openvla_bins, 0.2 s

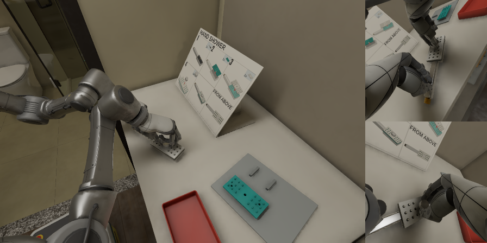R -60 72 662, 5 71 71, 100 -8 1, 20, tips 16 33 134, 25 70 135, 7 69 135, -11 43 68. L -169 27 738, 6 71 71, -100 1 7, 2, tips 17 -41 134, 26 -60 135, 7 -60 135, -11 -43 71. Base. Camera 565, -5 -71 -71

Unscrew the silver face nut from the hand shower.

129 128 128 125 93 92 13 128 129 128 128 126 127 128 126 127 128 128 126 128 128 128 128 128 128 11 128 127 128 128 128 128 128 128 128 128 128 128 128 128 128
